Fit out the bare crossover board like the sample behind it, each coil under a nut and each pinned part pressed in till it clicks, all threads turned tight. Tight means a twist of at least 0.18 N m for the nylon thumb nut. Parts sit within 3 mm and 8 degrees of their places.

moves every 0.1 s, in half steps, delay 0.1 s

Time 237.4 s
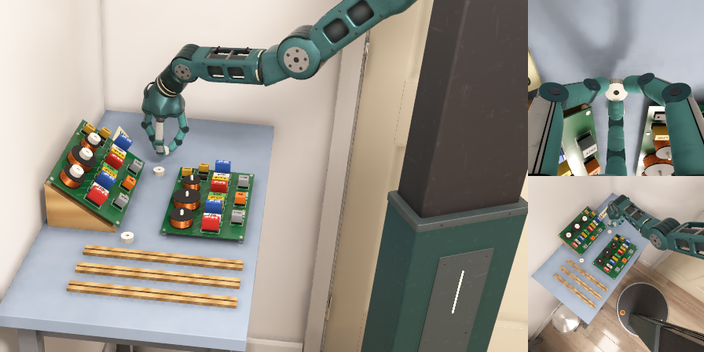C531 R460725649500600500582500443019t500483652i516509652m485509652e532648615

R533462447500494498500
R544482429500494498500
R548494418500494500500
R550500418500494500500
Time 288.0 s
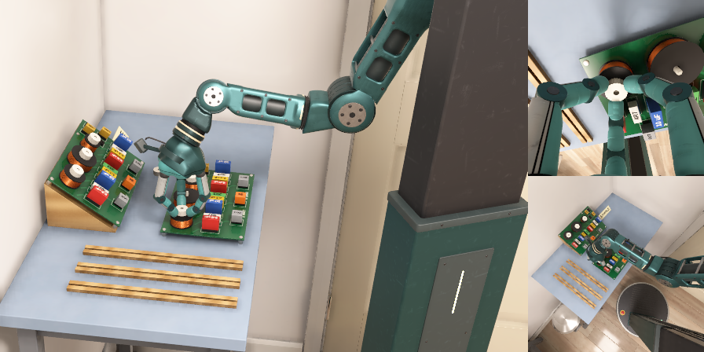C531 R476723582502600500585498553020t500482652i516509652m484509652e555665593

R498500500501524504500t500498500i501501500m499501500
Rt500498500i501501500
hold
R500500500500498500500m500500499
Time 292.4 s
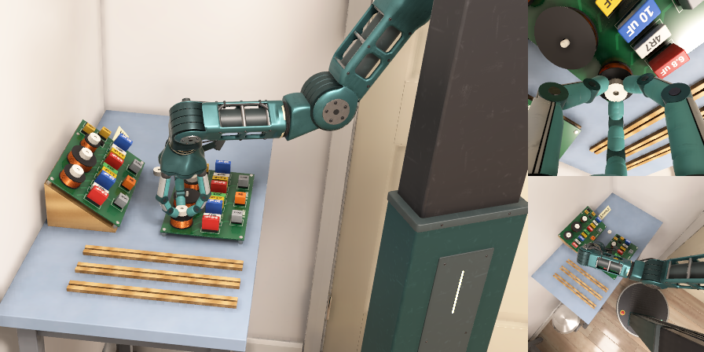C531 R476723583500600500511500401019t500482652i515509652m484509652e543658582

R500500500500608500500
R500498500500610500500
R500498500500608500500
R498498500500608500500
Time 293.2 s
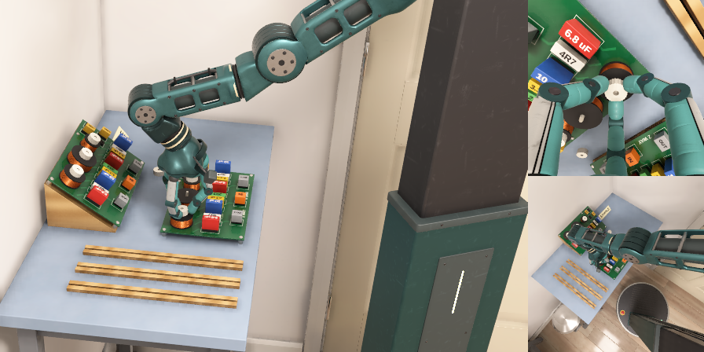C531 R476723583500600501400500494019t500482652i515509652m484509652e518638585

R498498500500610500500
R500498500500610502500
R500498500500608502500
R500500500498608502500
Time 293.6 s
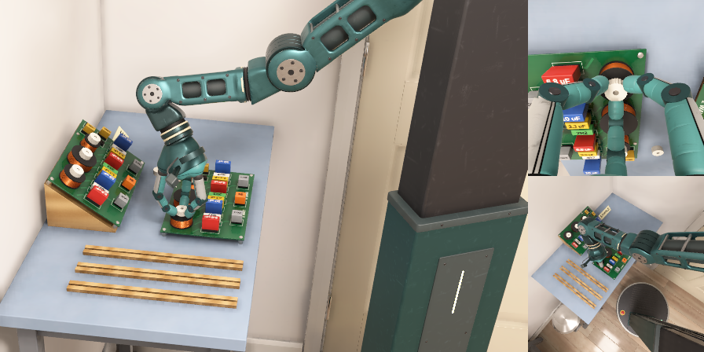C531 R476723582501600501427500569019t500482652i515509652m484509652e524645592

R500500502498610502500
R500498502500610502500
R500498500500608500500
R500498500500608500500
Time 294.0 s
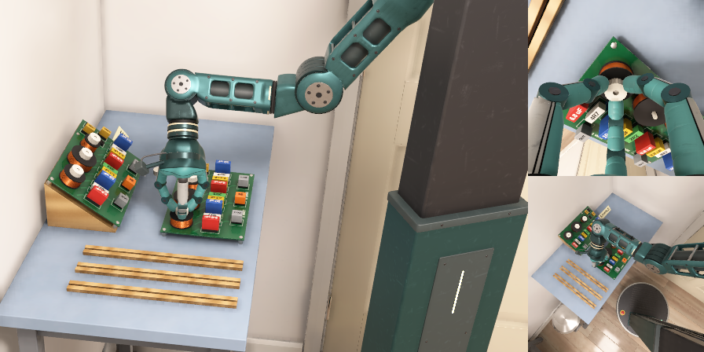C531 R476723583500600501500499600019t500482652i515509652m484509652e539657595

R500498500500610502500
R502498500502610502500t500508496i490494495m510493494
R502498500500610502500t500503499i497498499m504498499
R500498500500602502500t500499500i501500500m499500500
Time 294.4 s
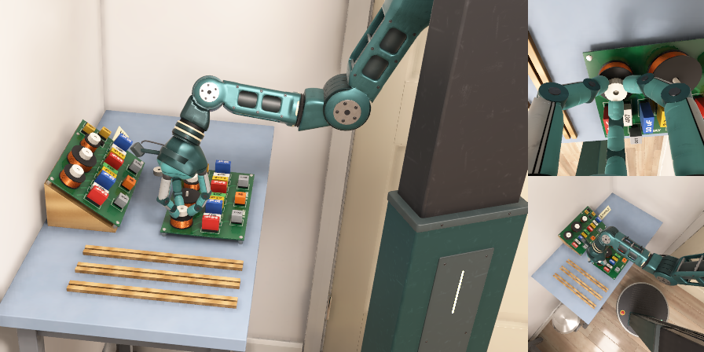C531 R476723583501600501573499569020t500482652i516509652m484509652e553664593

R500498500500564502500t500499500m499501500
Rt500498499i501501499m499501499
R500500500500504500500t500498499i502501499m499501499
Rt500497500m498501500
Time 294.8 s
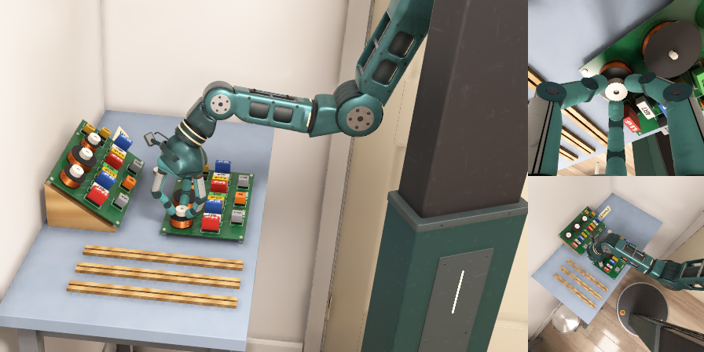C531 R476723583500600500593500536024t500480652i517510652m482510652e558666591

Rm498501500
hold
hold
R504502499t500499500i501501501
hold
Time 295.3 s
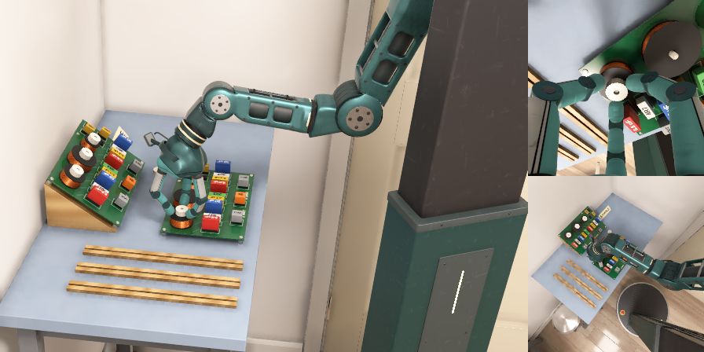C531 R476723583500600500593500536028t500477652i519511652m480512652e558666591

hold
hold
R500500502500484500500
R500500502500464498500
R500500500500432498500
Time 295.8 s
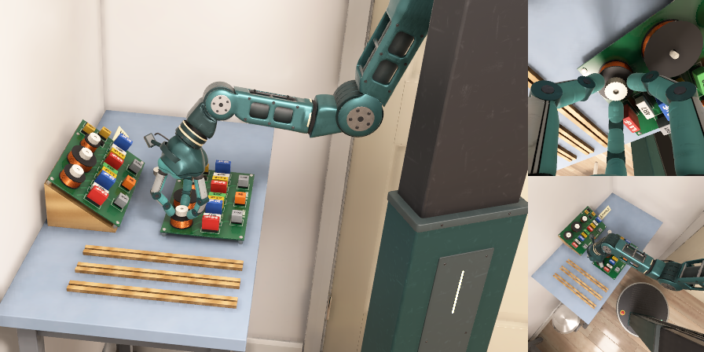C531 R476723583500600501592500540030t500477652i520511653m480512652e558666591

R500500500500404500500
R498500500498390500500
R498500500498388500500
R498498500500388500500
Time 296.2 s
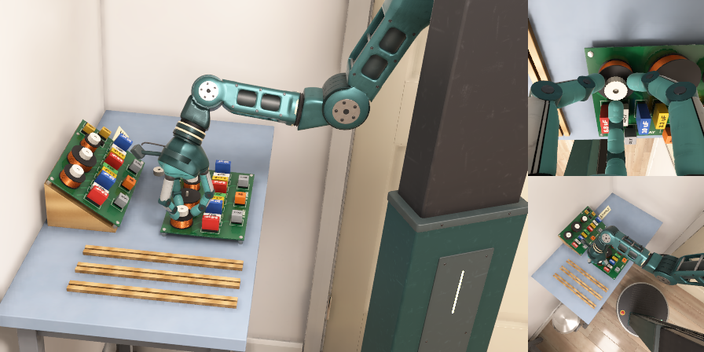C531 R476723583501600501550499587030t500477652i520511653m480512652e551663594

R498498500500388500500
R498500500500388498500
R500500500500388498500
R500498500500388498500
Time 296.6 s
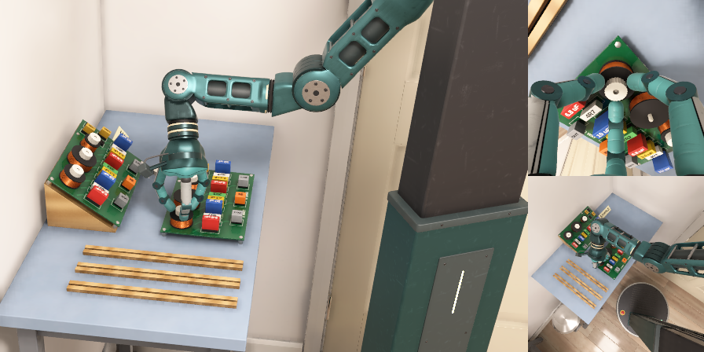C531 R476723583500600501469499595030t500477652i520511653m480512652e536655595

R500498500500388498500
R500498498500388500500
R500500498500390500500
R502500498500388498500
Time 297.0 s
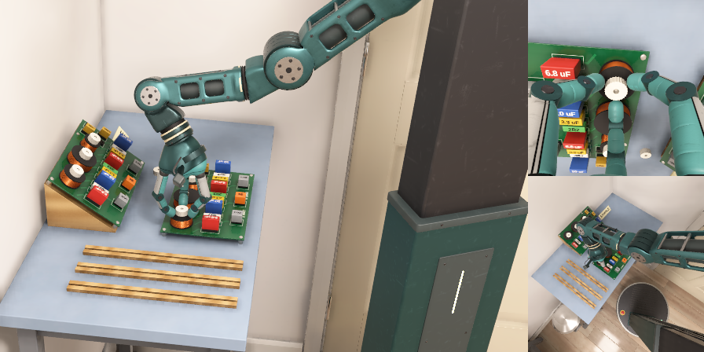C531 R476723583500600501409500541030t500477652i520511653m480512652e522643591

R502498498500388498500
R502500500500388500500
R502500500500388500500
R502500500500390500500
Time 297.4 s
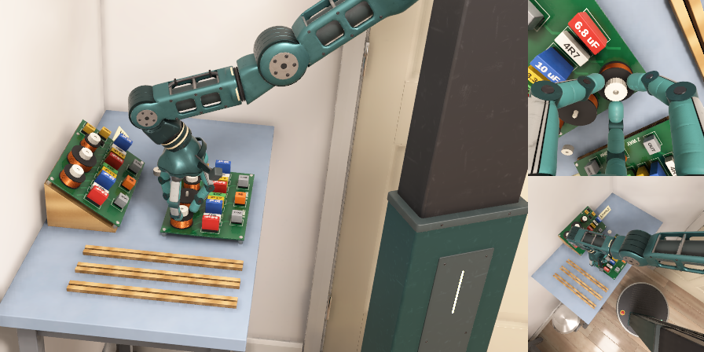C531 R476723583500600500409500460030t500477652i520511653m480512652e520640584

R500500500500390500500
R502500500502388500500
R502500500502388500500
R502502500500390500500
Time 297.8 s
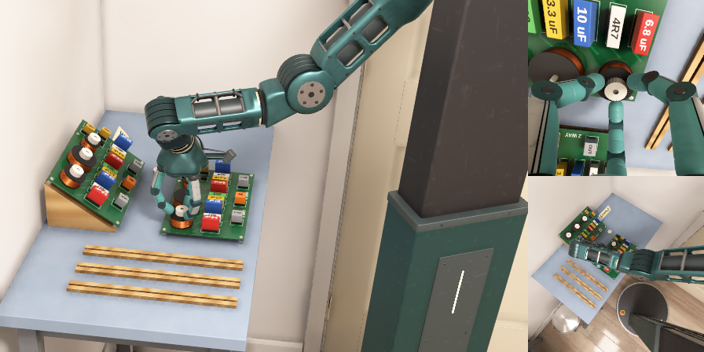C531 R476723583500600500468500405030t500477652i520511653m480512652e533652580

R502502502500388500500
R502500502500388500500
R502500500500390500500
R502500500500388500500
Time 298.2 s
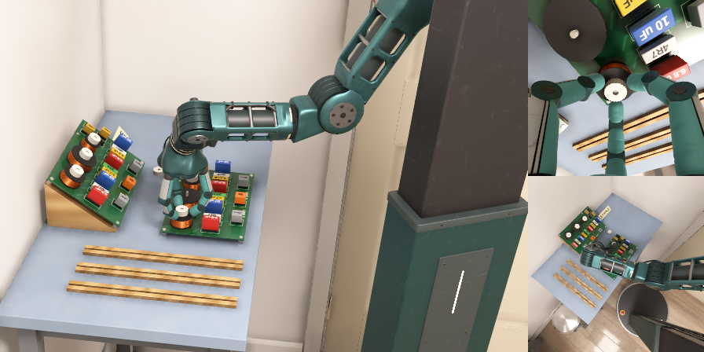C531 R476723582501600500549500413030t500477652i520511653m480512652e548661583

R500500502498394500500t500502500i497499500m502499500
R498500502498420502500t500504500i496497500m504498500
R498500502500450502500
R500500502500476500500t500504500i496498500m504498500
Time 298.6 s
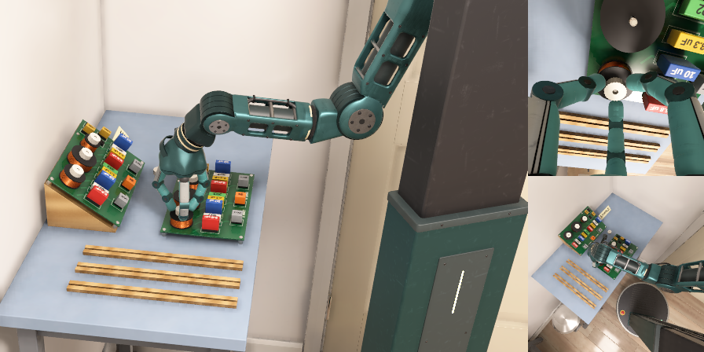C531 R476723582500600500595500468026t500478652i518510653m481511652e557666588

R502502500500500500500t500502500i499500500m504498500
R502502500500544500500t500504498i494496497m506497497
R502502500500586498500t500508496i488493493m511494494
R500502500500606500500t500512494i484491491m514492491
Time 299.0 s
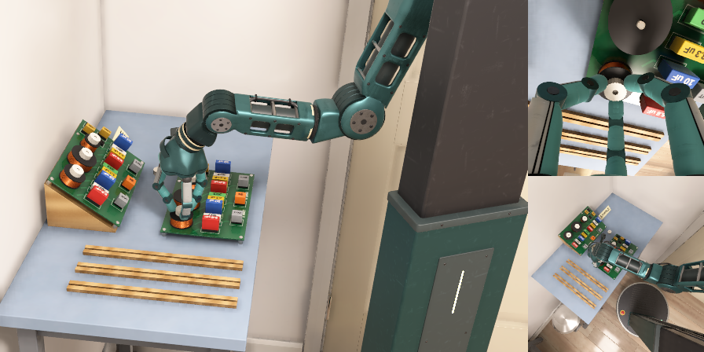C531 R476723583500600500594500466022t500480653i516509653m484509653e558666588

R500500500502610500500i486492493
R500500500502610500500i487492493m513492493
R500500500500610500500
R500498502500610500500
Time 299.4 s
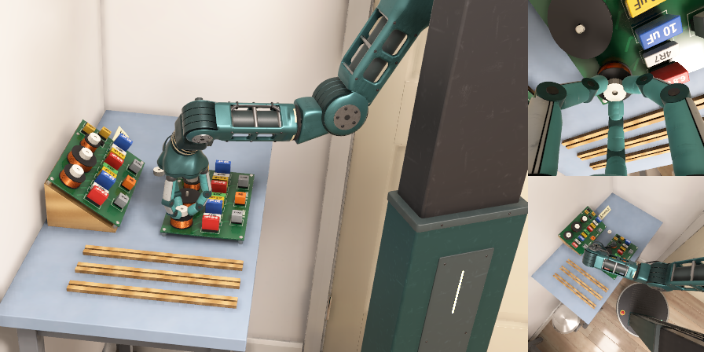C531 R476724582500600500541500409019t500481652i515508652m485509651e547661583

R500498502500610500500
R500500502502610500500
R500498502502608500500
R500498502500608500500
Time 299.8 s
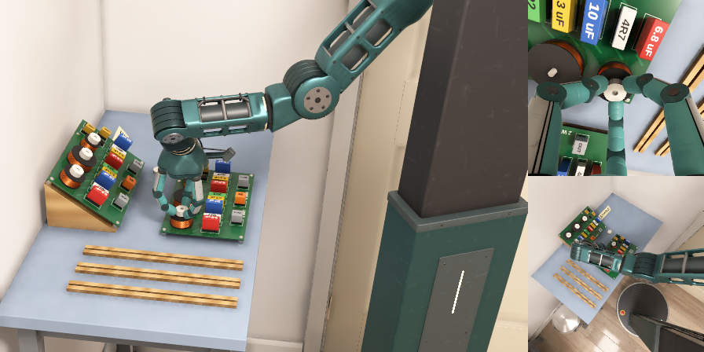C531 R476724582500600500461500408019t500481651i515508652m484509652e532651580

R500500502498610500500
R502498502500610500500
R502498502500610500500
R502500502498610500500
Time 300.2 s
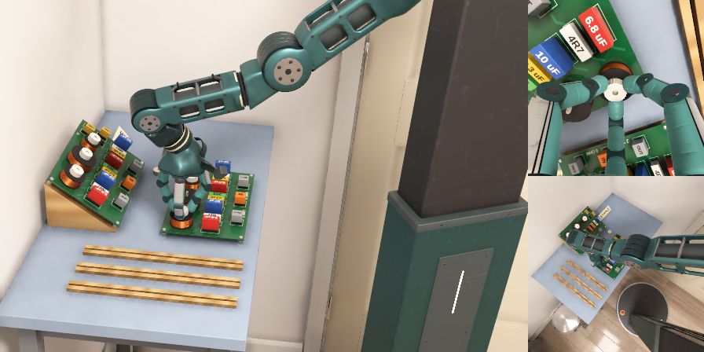C531 R476723582500600501407500464019t500482651i515509652m484509652e520640584

R502500502498610500500
R502498502498610500500
R502498502498610500500
R502500502500610502500
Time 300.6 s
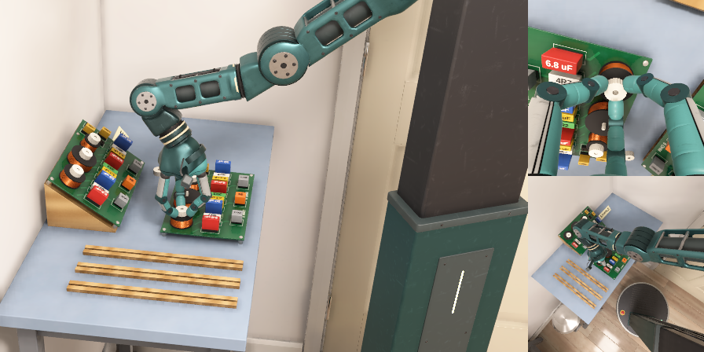C531 R476723583501600501410500544019t500482651i515509652m485509652e522642591

R502500500500610502500
R502498500500610502500
R502498500498610502500
R502500500499610504500
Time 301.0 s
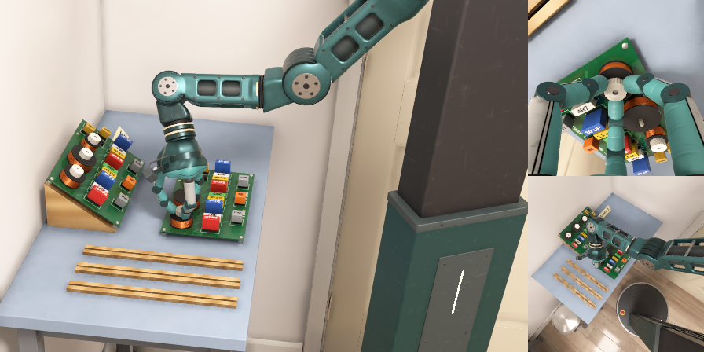C531 R476723583501600501470499595019t500481652i515509652m485509652e535654595

R502498500501610504500
R502498500500612502500
R502498500500610502500t500508496i490493494m509494495
R502498500503610504500t500503499i497498499m503498499
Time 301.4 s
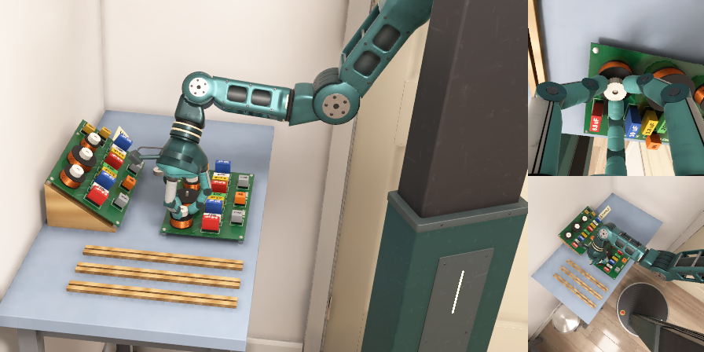C531 R476724583502600500549499587019t500481652i515509652m485509652e549663594

R502498500503602504500t500499500i501500500m499500500
R500498498501564504500t500499500i501501500m499501500
R500498498501524504500t500499500i502501500m498501500
Rt500498500m498501500
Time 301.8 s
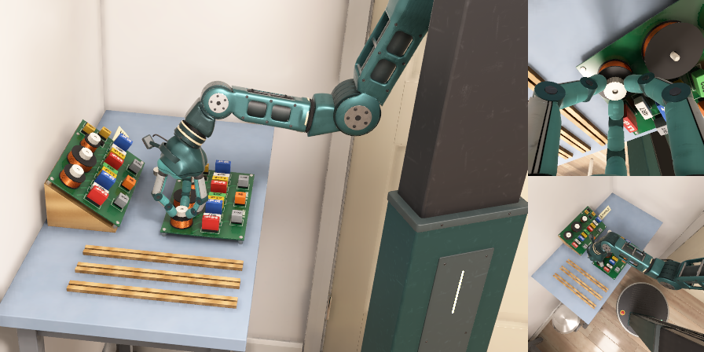C531 R476723582502600499593499538023t500479652i517510653m484509652e557666592

hold
Rt500499500
Rt500501500
R498500502
hold
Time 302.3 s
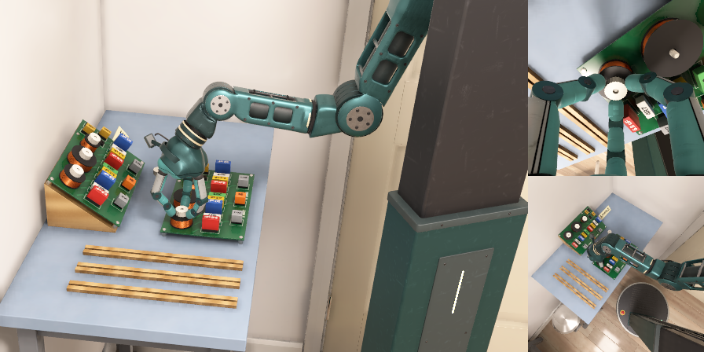C531 R476723582501600500593500536026t500478652i518510652m482510652e558666591

Ri502501500m499501500
R500498500t500499500m498501500
Rt500498500i502501500
hold
R500500500500492500500
